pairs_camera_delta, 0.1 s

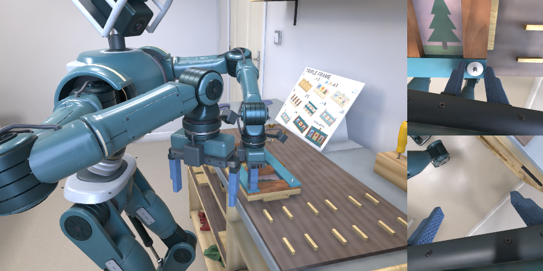R 1 110 599, 2 93 37, 89 15 -43, 110. L 141 137 887, 3 93 36, 1 36 -93, 32. Base. Camera 515, -2 -93 -36

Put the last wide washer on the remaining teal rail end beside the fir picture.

R: position x=+0 y=+0 z=+0 | L: position x=+2 y=-20 z=-2 rotation rx=-0.1 ry=+0.0 rz=-0.1 | base forward=+0 left=+0 turn_left=+0.0
